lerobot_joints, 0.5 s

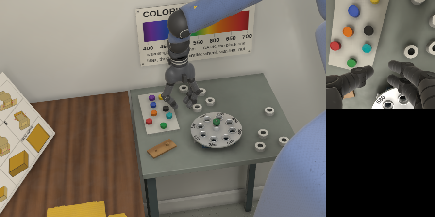R joints 115 12 -124 95 -60 23 -92, 788 12 86, -2 0 -100, -11 -99 0, 26, tips 0 -25 176, 15 23 178, -15 24 178. Torso joints 651. Camera -438 681 1226, 69 -33 -64, -47 -88 -5
{"j1.pos": 115.5, "j2.pos": 12.3, "j3.pos": -124.3, "j4.pos": 95.2, "j5.pos": -59.9, "j6.pos": 22.8, "j7.pos": -92.2, "grip.pos": 17, "thumb_x.pos": 0.0, "thumb_y.pos": -24.8, "thumb_z.pos": 176.2, "index_x.pos": 15.2, "index_y.pos": 23.4, "index_z.pos": 177.8, "middle_x.pos": -15.2, "middle_y.pos": 24.3, "middle_z.pos": 178.2, "t1.pos": 650.6}

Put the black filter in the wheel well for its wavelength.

{"j1.pos": 109.8, "j2.pos": 7.2, "j3.pos": -124.9, "j4.pos": 80.9, "j5.pos": -60.5, "j6.pos": 23.9, "j7.pos": -84.4, "grip.pos": 18, "thumb_x.pos": 0.0, "thumb_y.pos": -25.8, "thumb_z.pos": 176.2, "index_x.pos": 15.2, "index_y.pos": 23.4, "index_z.pos": 177.8, "middle_x.pos": -15.2, "middle_y.pos": 25.0, "middle_z.pos": 178.4, "t1.pos": 651.7}
